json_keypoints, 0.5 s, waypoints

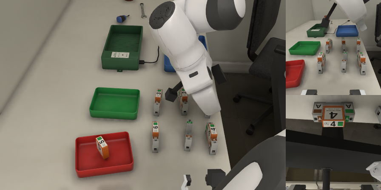R 406 108 191, -51 -14 -85, 27 -96 0, 60. L 409 364 171, 34 -94 -8, -94 -33 -7, 36. Camera 426 741 717, 20 -73 -65, -96 -27 0
{"right": {"points": [466.8, 125.6, 293.3, 394.7, 146.9, 191.4, 416.6, 69.6, 191.5]}, "left": {"points": [368.3, 476.5, 181.0, 382.5, 354.7, 169.2, 434.9, 373.2, 173.0]}}

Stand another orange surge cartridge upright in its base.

{"done": true}
